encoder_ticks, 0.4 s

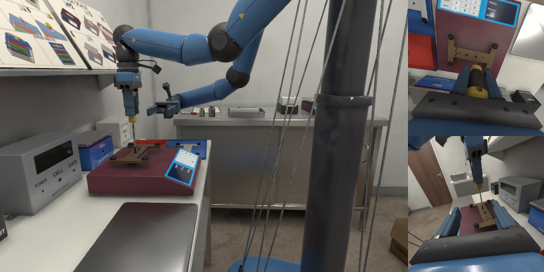R joints 38 8 67 83 -103 74, 472 -252 211, 40 91 -6, 91 -40 0, 70. L joints -34 38 64 0 -102 21, 556 -100 241, 0 0 -100, 23 97 0, 32. Torso joints 831. Base. Camera 463 740 363, -16 -96 -25, -99 17 -1
2485,2142,2810,2989,875,2889,70,1666,2483,2775,2048,884,2281,32,831,0,0,2048

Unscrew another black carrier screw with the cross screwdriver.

2484,2142,2809,2989,875,2889,70,1666,2483,2771,2049,889,2915,0,831,0,0,2048
